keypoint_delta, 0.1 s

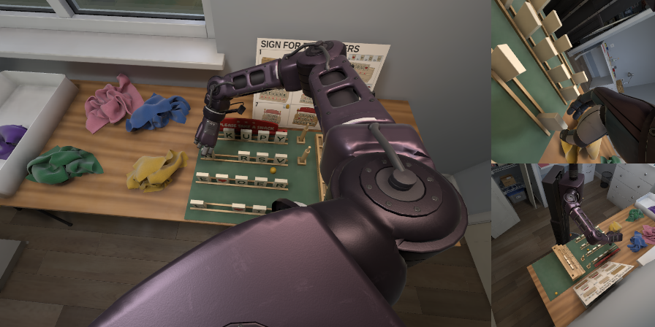R -130 565 339, -37 92 10, -12 6 -99, 26, tips 13 20 105, 20 58 105, 5 59 105, -8 34 55, -18 33 50. Base. Head -32 64. Camera 654, 0 90 44, 100 0 0

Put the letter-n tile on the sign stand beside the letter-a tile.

R499502499500500506499501497t500499500i500501500m500501500r500500500l501500499 B500500500
